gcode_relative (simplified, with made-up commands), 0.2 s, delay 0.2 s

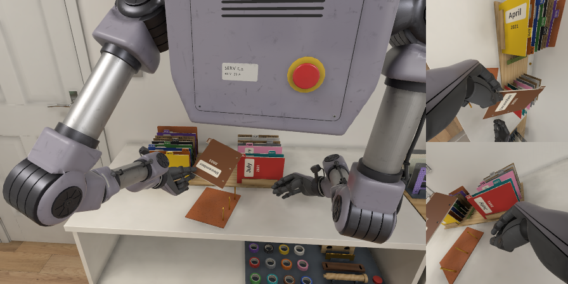R 352 -31 82, -19 86 -47, 98 14 -15, 4, tips 15 37 125, 21 57 125, 5 57 125, -12 57 122, -30 58 110. L 275 246 170, 72 -69 -1, -32 -34 88, 0, tips 14 -42 124, 21 -54 125, 5 -53 125, -12 -42 56, -28 -40 51. Base. Camera -479 -27 690, 86 23 -46, 25 -97 -2

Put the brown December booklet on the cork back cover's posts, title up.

T2 G91 G1 X-10.9 Y0.6 Z-20.2 A-4.1 B4.7 C0.9 S0.0
